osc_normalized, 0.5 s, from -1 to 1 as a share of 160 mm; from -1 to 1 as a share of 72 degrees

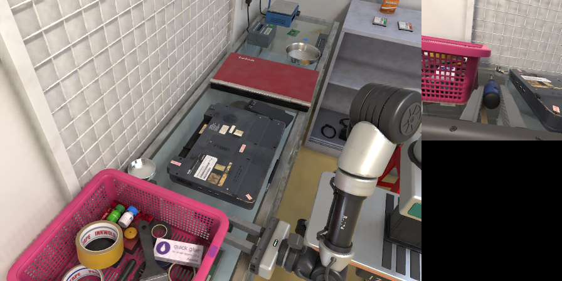R 509 407 27, 99 -9 -9, -9 -100 0, 31. Camera 364 818 724, 27 -67 -69, -91 -41 3

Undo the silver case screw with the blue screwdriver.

[-0.030, -0.309, 0.396, 0.003, -0.005, 0.000, 0.99]
